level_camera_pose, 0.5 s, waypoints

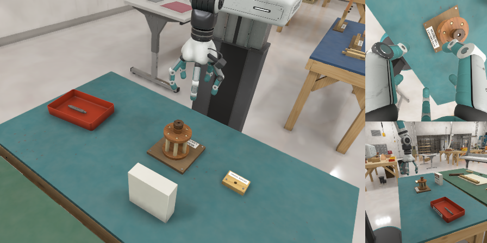R 78 415 693, 0 100 -1, -92 0 39, 112, tips 0 -63 147, 60 -20 147, 37 51 146, -38 52 147, -61 -20 146. Camera 617, 6 63 77, 100 -10 0
R519604423500600499408500539112t500500500i500500500m500500500r500500500l500500500

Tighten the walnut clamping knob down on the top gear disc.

R521604428500600500408500539120t500496500i505498500m503504500r497503500l496498500
